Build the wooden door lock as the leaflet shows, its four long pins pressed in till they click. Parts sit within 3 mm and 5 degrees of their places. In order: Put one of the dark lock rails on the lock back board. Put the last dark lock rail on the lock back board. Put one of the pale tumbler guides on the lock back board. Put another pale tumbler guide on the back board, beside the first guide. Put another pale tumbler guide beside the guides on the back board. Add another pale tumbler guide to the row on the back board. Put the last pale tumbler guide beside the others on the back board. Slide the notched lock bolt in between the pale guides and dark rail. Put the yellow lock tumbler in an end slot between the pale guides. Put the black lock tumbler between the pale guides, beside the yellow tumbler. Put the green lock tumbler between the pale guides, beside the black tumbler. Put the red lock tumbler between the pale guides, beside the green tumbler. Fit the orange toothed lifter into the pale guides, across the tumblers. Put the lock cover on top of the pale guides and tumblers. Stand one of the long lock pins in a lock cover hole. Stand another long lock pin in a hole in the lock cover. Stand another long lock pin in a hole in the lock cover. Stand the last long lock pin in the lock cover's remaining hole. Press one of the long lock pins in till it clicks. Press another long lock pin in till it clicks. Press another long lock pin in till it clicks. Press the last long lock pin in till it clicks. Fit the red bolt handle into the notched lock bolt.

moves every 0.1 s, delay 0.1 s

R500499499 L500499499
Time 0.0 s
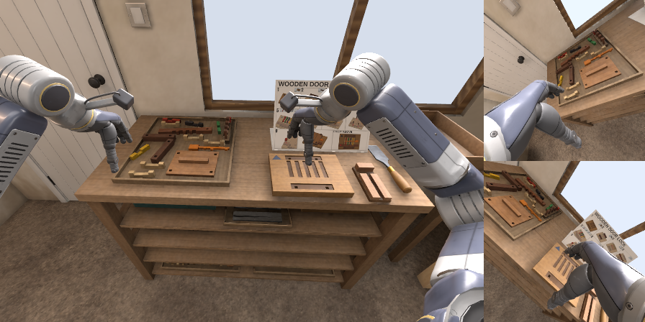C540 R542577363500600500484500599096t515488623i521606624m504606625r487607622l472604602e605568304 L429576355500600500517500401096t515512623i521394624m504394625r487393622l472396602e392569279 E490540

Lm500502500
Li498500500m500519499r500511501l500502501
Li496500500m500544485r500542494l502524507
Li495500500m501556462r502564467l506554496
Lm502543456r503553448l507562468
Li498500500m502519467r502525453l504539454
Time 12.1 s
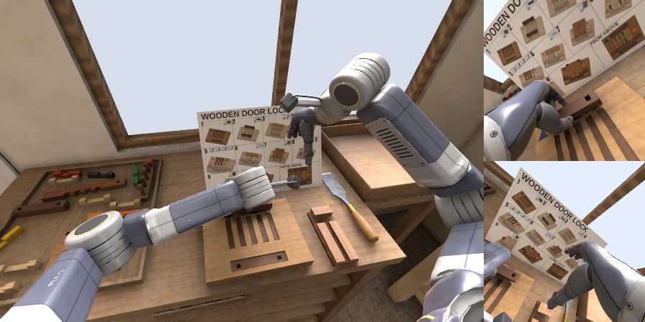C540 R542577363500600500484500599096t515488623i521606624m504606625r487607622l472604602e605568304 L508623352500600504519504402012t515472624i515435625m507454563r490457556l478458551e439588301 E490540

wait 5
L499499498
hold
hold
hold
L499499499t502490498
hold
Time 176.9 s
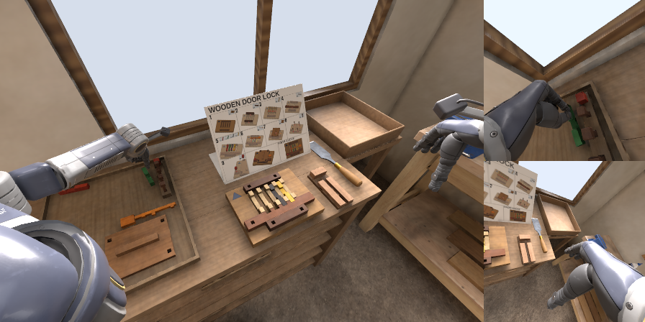C545 R602576328500600500534500594096t515488623i521606624m504606625r487607622l472604602e628566247 L413642393500600500560500420000t514461625i518450625m506456572r490459565l479461559e397571300 E520545

L500502499
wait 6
L501499499
hold
hold
hold
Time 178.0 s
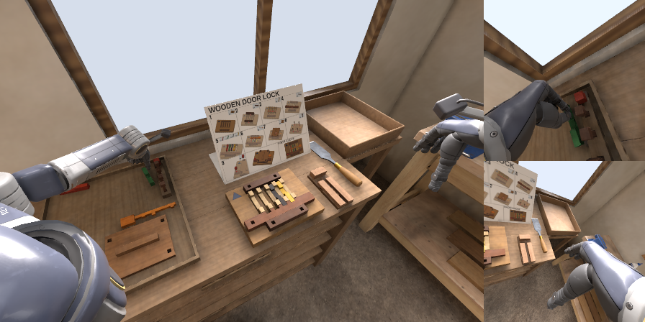C545 R602576328500600500534500594096t515488623i521606624m504606625r487607622l472604602e628566247 L413643393500600500560500420000t514461625i518450625m506456572r490459565l479461559e397572301 E520545

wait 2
Li500498500
L500501499
L500506500e503500505
L500509500
L500509499
L500509499
L500507499500500500500
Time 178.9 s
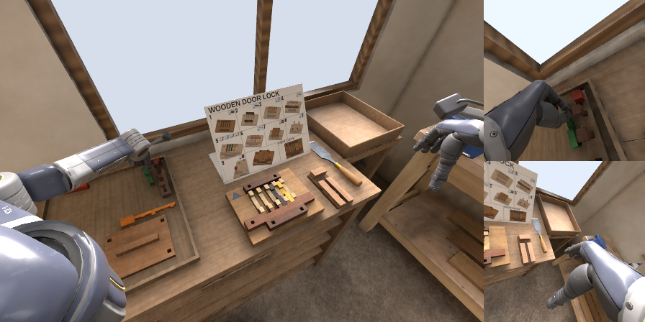C545 R602576328500600500534500594096t515488623i521606624m504606625r487607622l472604602e628566247 L413646393500600500560500420000t514461625i518450625m506456572r490459565l479461559e397573301 E520545

L499505498
L496502495
L493500493
L493499493
L492499493
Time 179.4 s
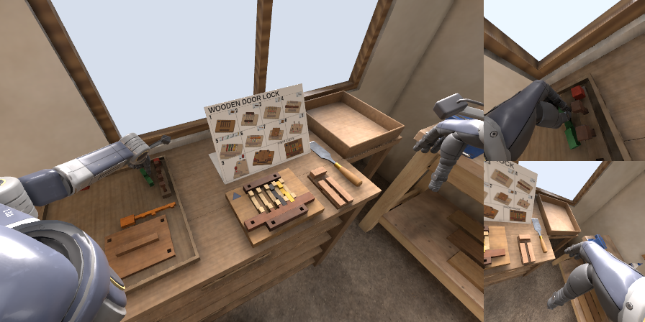C545 R602576328500600500534500594096t515488623i521606624m504606625r487607622l472604602e628566247 L411649392500600500560500420000t514461625i518450625m506456572r490459565l479461559e397574300 E520545

L492499493
L494499494
L497498496
L500495498
L501490500
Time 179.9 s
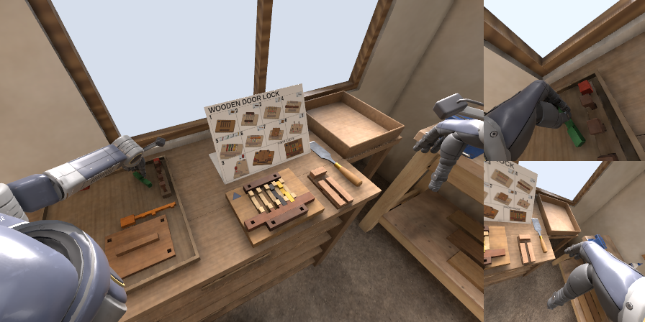C545 R602576328500600500534500594096t515488623i521606624m504606625r487607622l472604602e628566247 L408649389500600500560500420000t514461625i518450625m506456572r490459565l479461559e395574297 E520545

L501486500
L501484500e499489503
L500486499
L501492499
hold
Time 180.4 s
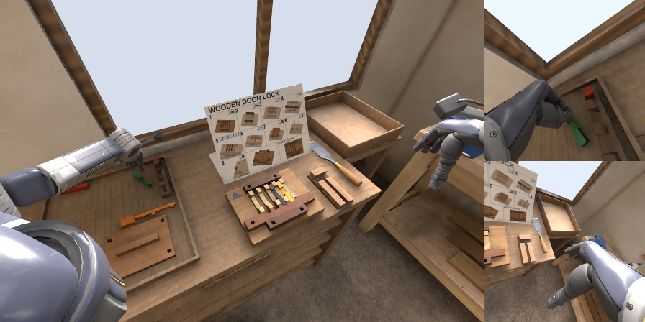C545 R602576328500600500534500594096t515488623i521606624m504606625r487607622l472604602e628567247 L408643389500600500560500420000t514461625i518450625m506456572r490459565l479461559e394570297 E520545

hold
hold
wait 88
L500498499500499500500i500498500
L498492498500495499500t500499499i500496501m500500501
L495485496501490499500t500506500i499489502
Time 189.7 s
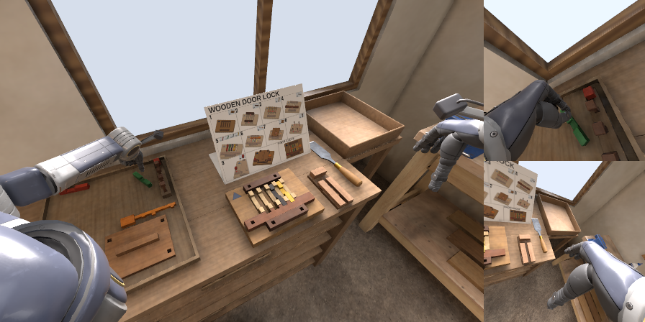C545 R602576328500600500534500594096t515488623i521606624m504606625r487607622l472604602e628567247 L408642389500600500561500421000t514461625i518450625m506456572r490459565l479461559e394570297 E520545

L489482492502484499500t500513499i498482501m500500502r500501501l500500501
L482482487503477498500t500513499i498483500
L477486484505471498500t500509500e498496498
L474492483505468498500t500503500i499496499
L474496484505466499500
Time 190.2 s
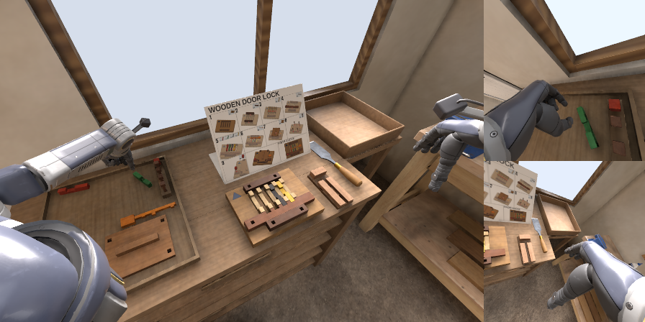C545 R602576328500600500534500594096t515488623i521606624m504606625r487607622l472604602e628566247 L399634384502600507588501452015t514474624i516432626m506456574r490460566l479461559e393568295 E520545

L476498484505465499500i499500500e504506506
L478499485506465500500t500499500e505505507
L477499485506465501500e506506509
L477500484505465502500e507507509
L477499484505466502500e508506512
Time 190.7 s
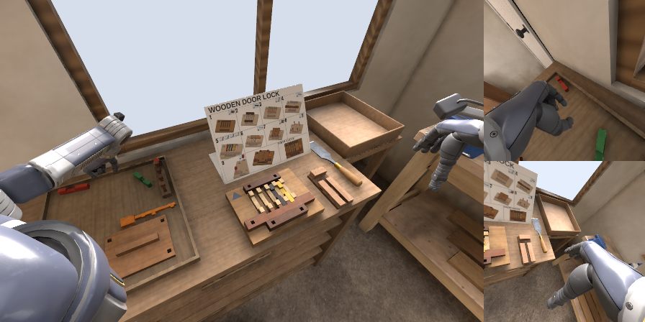C545 R602576328500600500534500594096t515488623i521606624m504606625r487607622l472604602e628566247 L385633376495598517599502517014t514474624i515432626m506456574r490460566l479461559e394570297 E520545

L477499485505466503500e509505513
L475500484504467504500t501499501e510506514
L475500484503470504500e509504512
L476501485503474503500
L481504488502481502500
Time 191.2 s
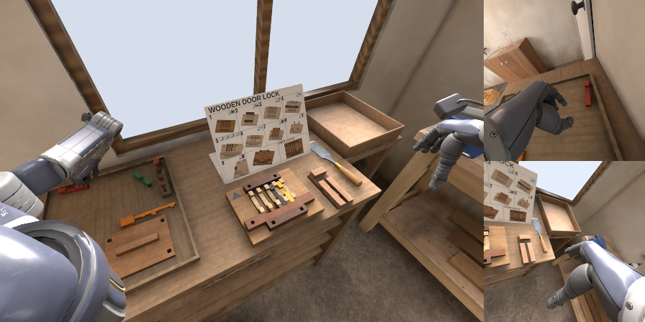C545 R602576328500600500534500594096t515488623i521606624m504606625r487607622l472604602e628566247 L371633368478596517571504570013t515473625i515432626m506456574r490460566l479461559e398573302 E520545

R500499498 L488506491501487502500
L494504495
hold
L500499499500500500500
hold
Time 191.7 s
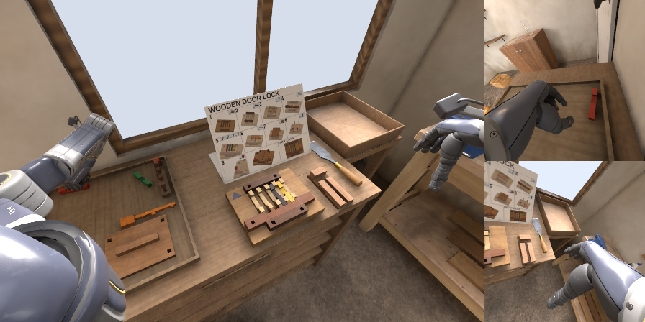C545 R602575328500600500534500594096t515488623i521606624m504606625r487607622l472604602e628566247 L366635365474595514558504581013t515473625i515432626m506456574r490460566l479461559e400575304 E520545

L501499499
B501499500
B506494500
B515485500
B525474500
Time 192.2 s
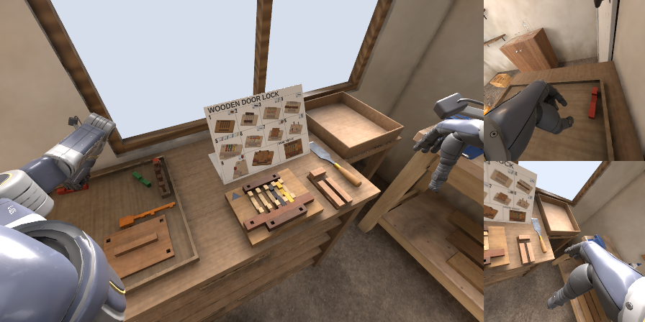C545 R603575328501600500534500594096t515488623i521606624m504606625r487607622l472604602e629566247 L367636366474596514558504581013t515473625i515432626m506456574r490460566l479461559e401575305 E520545

B534465500
B539460500
B540459500
B539461500
B534465500
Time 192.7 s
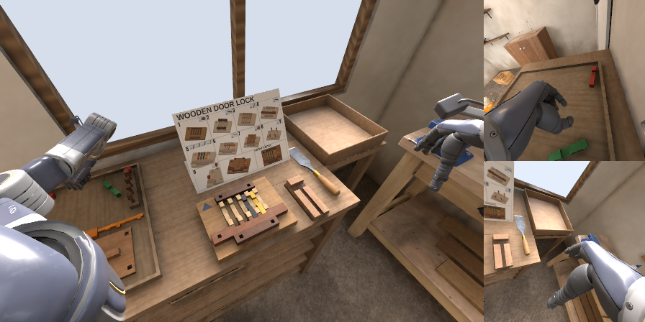C545 R602576328500600500534501594096t515488623i521606624m504606625r487607622l472604602e624567245 L366635366473595514558505581013t515473625i515432626m506456574r490460566l479461559e397575303 E520545

B526473500
B517483500
B507493500
hold
hold
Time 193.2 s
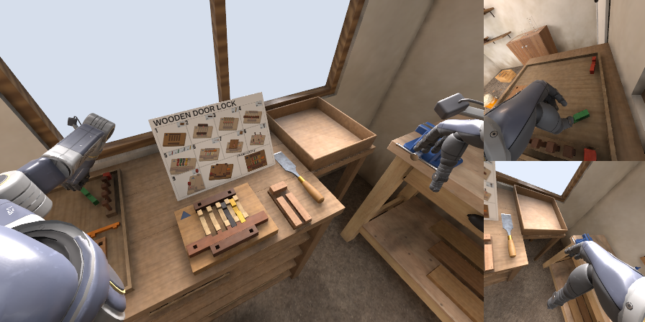C545 R602576327500600500534500594096t515488623i521606624m504606625r487607622l472604602e627566246 L365635365473595514558505581013t515473625i515432626m506456574r490460566l479461559e399575303 E520545

hold
hold
hold
hold
hold
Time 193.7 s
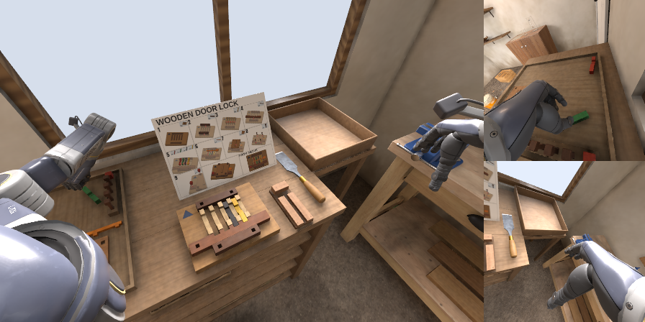C545 R602576328500600500534500594096t515488623i521606624m504606625r487607622l472604602e628566247 L366635366474595514558504581013t515473625i515432626m506456574r490460566l479461559e400575304 E520545

hold
hold
E503500
E519502
E548506
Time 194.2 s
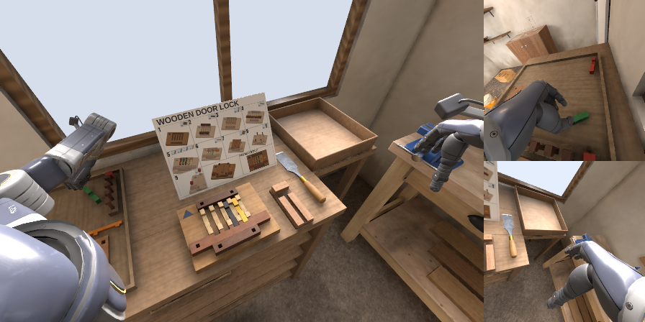C545 R603575327500600500535500594096t515488623i521606624m504606625r487607622l472604602e629566246 L367635367474595514559504581013t515473625i515432626m506456574r490460566l479461559e401575305 E520545

E580510
E602513
E605514
E588512
E556507
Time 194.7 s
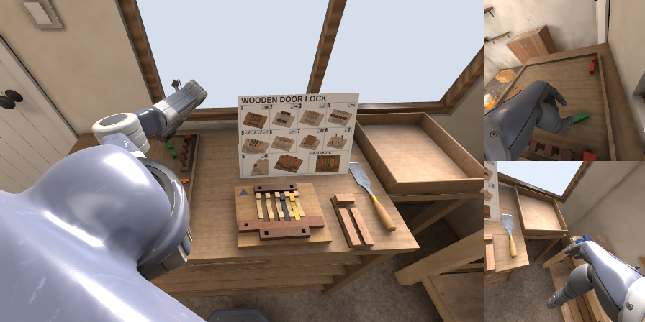C548 R635574276500600500572500569096t515488623i521606624m504606625r487607622l472604602e622565191 L439634413483595524588504547013t515473625i515432626m506456574r490460566l479461559e443574343 E546548

hold
hold
hold
hold
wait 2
L500505499
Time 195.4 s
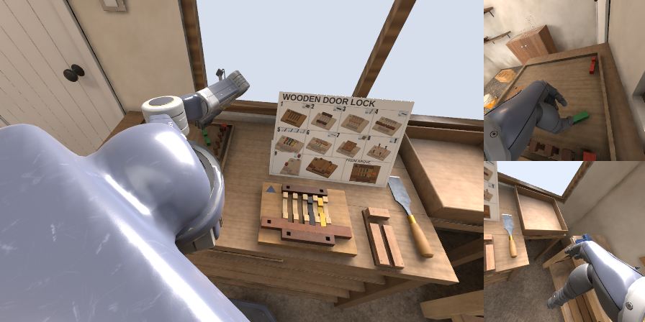C549 R639574257500600500581500559096t515488623i521606624m504606625r487607622l472604602e615565175 L465634421486595526594504534013t515473625i515432626m506456574r490460566l479461559e459574351 E554549

L499511499
L499515500
L499515500
L499511499
L500506499
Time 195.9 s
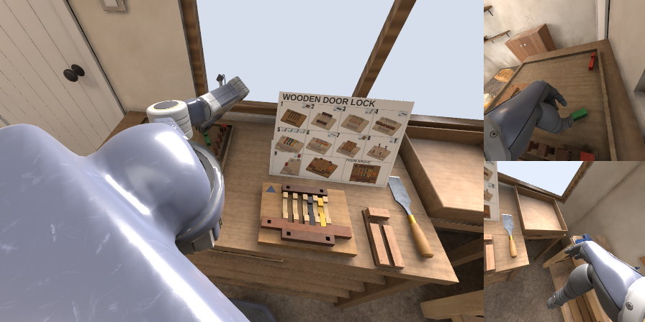C549 R639574257500600500581500559096t515488623i521606624m504606625r487607622l472604602e615565175 L465640421486596526594504534013t515473625i515432626m506456574r490460566l479461559e461577351 E554549

L500503499
L500502499
hold
L500500498
hold
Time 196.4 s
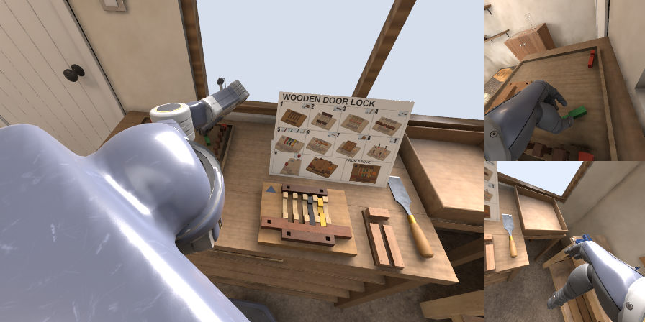C549 R639574257500600500581500559096t515488623i521606624m504606625r487607622l472604602e615565175 L465643422486595526594504534013t515473625i515432626m506456574r490460566l479461559e462578351 E554549

hold
hold
L499503500
L499508501500499500500
L499510500
L500509499
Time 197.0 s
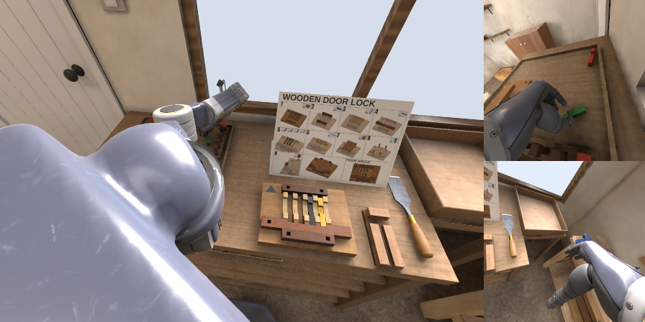C549 R639574257500600500581500559096t515488623i521606624m504606625r487607622l472604602e615565175 L465645422486596526594504535013t515473625i515432626m506456574r490460566l479461559e464579351 E554549

L500507499
L499506499
hold
hold
L500499499
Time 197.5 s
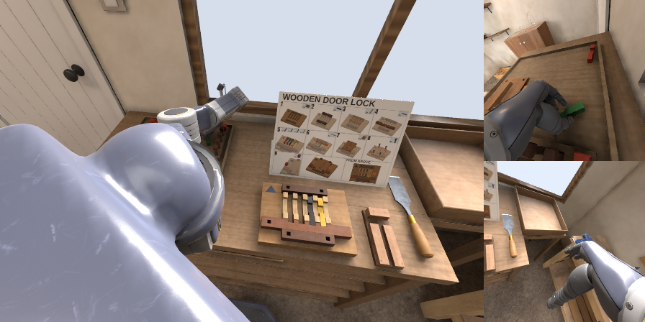C549 R639574257500600500581500559096t515488623i521606624m504606625r487607622l472604602e615565175 L465649422486595526594504535013t515473625i515432626m506456574r490460566l479461559e466581351 E554549

hold
Lt500495500i500504500
Lt500494500i500505500
L500500498
Lt500494500i501505500
Lt500494500i501505500
Lt500496500i501505500
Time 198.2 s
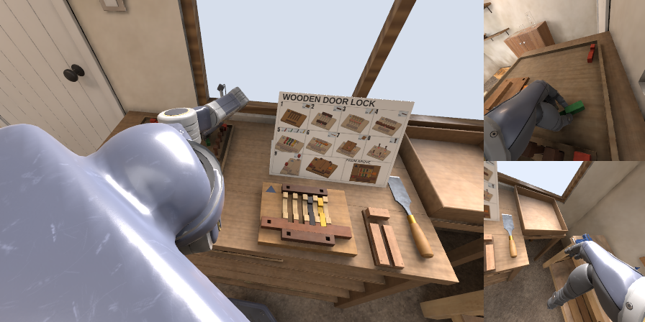C549 R639574257500600500581500559096t515488623i521606624m504606625r487607622l472604602e615565175 L465649422486596526594504535004t515466625i516437626m506456574r490460566l479461559e466581351 E554549

Lt500496498i500505498
L499499499t500492497i501509497m500500497r500499498l500500498
Lt500490496i501509496r500500497l501500497
L499496499t501489497i502509497m500500497
L500489498501502500500i501510497m500500497r500500497l501499497
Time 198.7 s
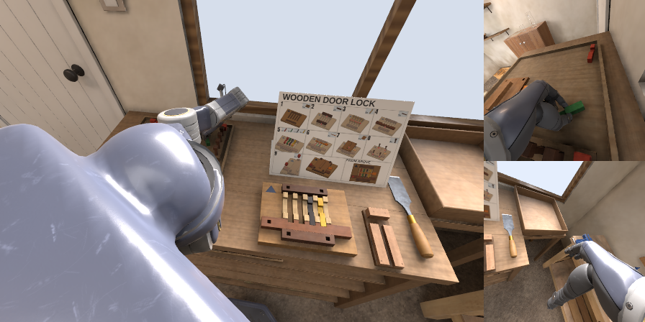C549 R639574257500600500581500559096t515488623i521606624m504606625r487607622l472604602e615565175 L465649422486596526594504535002t515465625i516439625m506456572r490460564l479461557e466581351 E554549

L502481497501505500500t501490497m500500497r500500497
L507470493500510500500m500500497l500500498e477486497
L514462486500516500500m500500497r500500497l500500498e469481495
L525461477500522500500e468483492
L536466469499527500500m500500497r500499497l500499498e473487491
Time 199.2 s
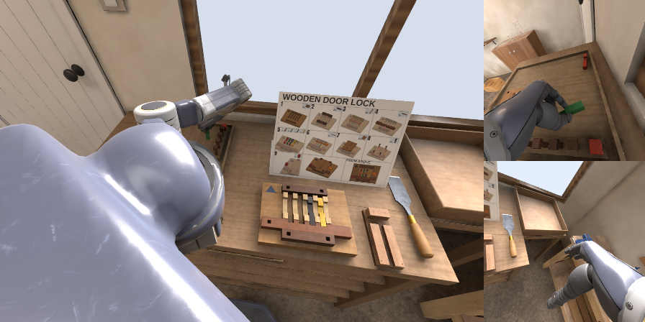C549 R639574257500600500581500559096t515488623i521606624m504606625r487607622l472604602e615565175 L470635418491595529599504516002t515465625i515439626m507456568r490460560l479460554e455575349 E554549

L543474464499531500500e478489491
L546482462500534500500m500500497l500499498e483492492
L547489463500537500500m500500497r500499499e486493493
L546494464499538500500e488494494
L544496465499538500500e489492495
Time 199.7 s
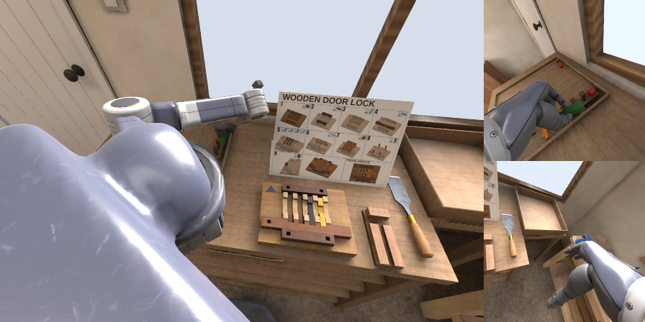C549 R639574257500600500581500559096t515488623i521606624m504606625r487607622l472604602e615565175 L494624399509595529589505455002t515465625i515439626m507456564r490459557l478459551e443570344 E554549

L542498466500538500500t502490497m500499499r499499499l500499499e492491496
L541499467499538499500e493491496
L540499468499537499500e493493496
L539499469500537500500e494494497
L539500470500538500500e497491499
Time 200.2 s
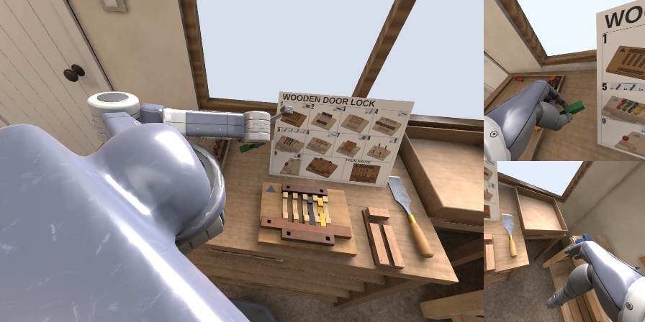C549 R639574257500600500581500559096t515488623i521606624m504606625r487607622l472604602e615565175 L518624381525596515538505408003t516465625i515439626m507455562r490458556l478458551e438565342 E554549

L539500470500538500500e499489501
L539499470500537499500e503489503
L540499470499537499500e509486507
L541499470499538500500e514484511
Re500500499 L542499470500538500500e522479515
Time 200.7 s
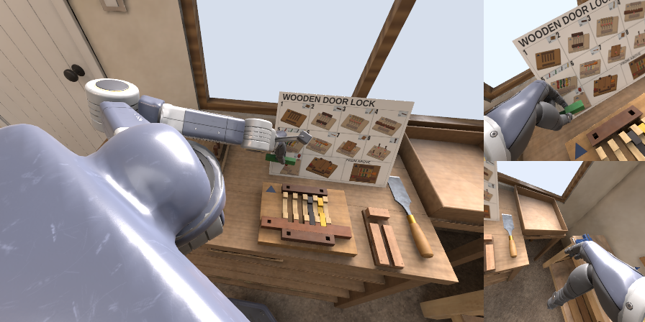C549 R639574257500600500581500559096t515488623i521606624m504606625r487607622l472604602e615565175 L540624363528596495468504405003t516465625i515439626m507455562r490458556l478458551e439559343 E554549

L543499469500538499500e532473518
L545500467500538500500
L546499466500537500500
L545499469499533499500e558470514
L543497472500529499500e548491511
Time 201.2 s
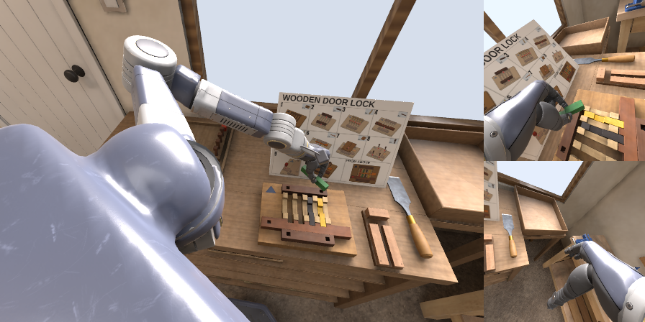C549 R639575257500600500581500558096t515488623i521606624m504606625r487607622l472604602e615565175 L563625344517596478414503450003t516465625i515439626m507455562r490458556l478458551e458544353 E554549

L543497471501527499500
L546499465500528499500
L546501464500527500500
L542503467500523500500e547533501
L533507474500517499500e539525497
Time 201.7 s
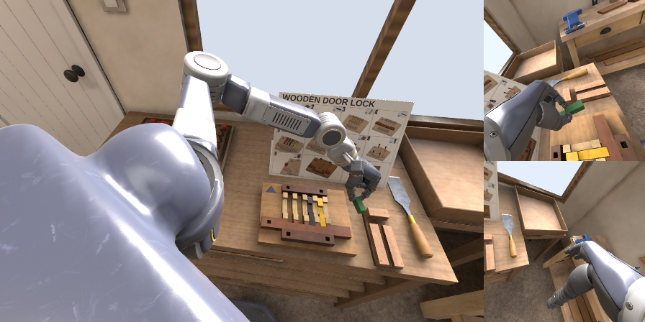C549 R639574257500600500581500558096t515488623i521606624m504606625r487607622l472604602e615565175 L587624327504596472400503498003t516465625i515439626m507455562r490458556l478458551e483553357 E554549

L520512483500511499500
L508512492500506499500
L501507497
L499501500501500500500
hold
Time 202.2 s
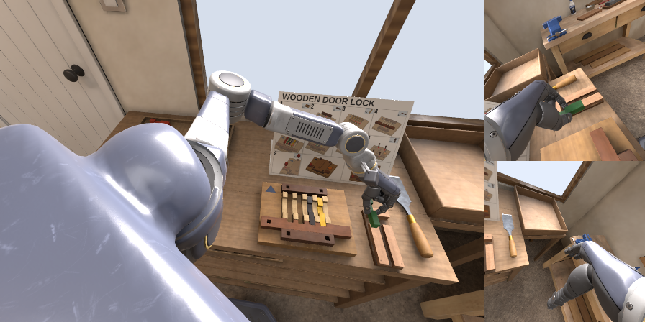C549 R639574257500600500581500558096t515488623i521606624m504606625r487607622l472604602e615565175 L595629320500596471401504513003t516465625i515439626m507455562r490458556l478458551e495562356 E554549

hold
hold
L498499500
L498499501
L498499501
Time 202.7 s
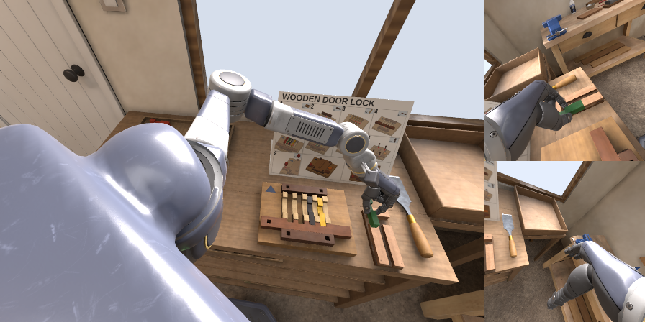C549 R639574257500600500581500559096t515488623i521606624m504606625r487607622l472604602e615565175 L595629321500596472401504513003t516465625i515439626m507455562r490458556l478458551e495562356 E554549

hold
Lt500490497r500499500
hold
hold
B495505500
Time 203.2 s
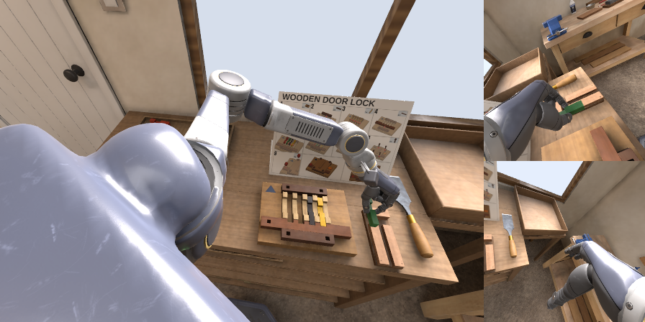C549 R639574257500600500581500559096t515488623i521606624m504606625r487607622l472604602e615565175 L594629321500596472401504513003t515465625i515439626m507455562r490457556l478458551e495562356 E554549

B486514500
B476525500
B467533500
B461539500
B459542500
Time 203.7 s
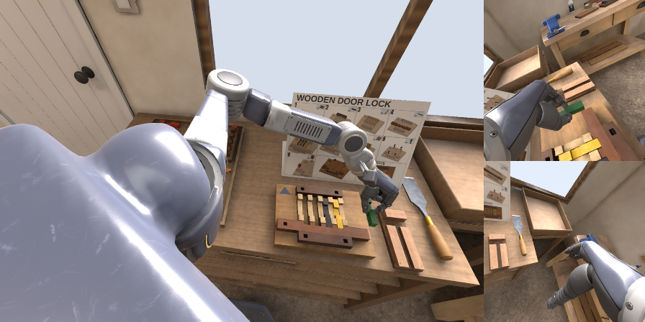C549 R638574257500600500581500559096t515488623i521606624m504606625r487607622l472604602e617565175 L593629321500596472401504513003t515465625i515439626m507455562r490457556l478458551e496562356 E554549

B461541500
B465536500
B471529500
B480520500
B491510500
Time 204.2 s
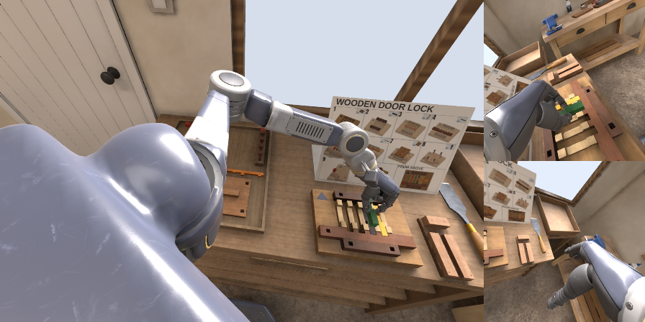C549 R640574257500600500581500558096t515488623i521606624m504606625r487607622l472604602e618565175 L595629321500596472401504513003t515465625i515439626m507455562r490457556l478458551e498562355 E554549

hold
hold
hold
hold
hold
